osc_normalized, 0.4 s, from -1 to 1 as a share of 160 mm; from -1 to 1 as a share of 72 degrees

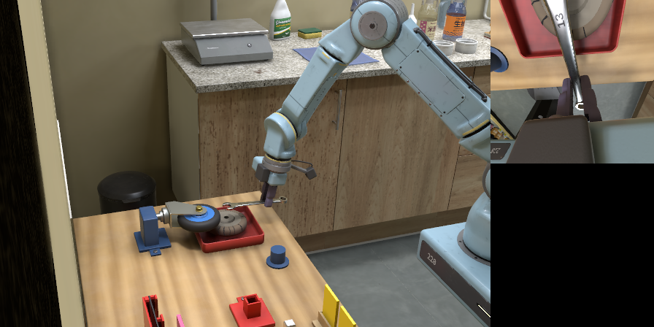R 454 -346 67, 20 2 -98, 13 -99 0, 12. Base. Camera 904 829 795, -28 -85 -45, -95 31 2

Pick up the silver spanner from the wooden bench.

[0.238, -0.125, 0.203, 0.001, 0.022, -0.015, 1.00, 0.000, 0.000, 0.000]
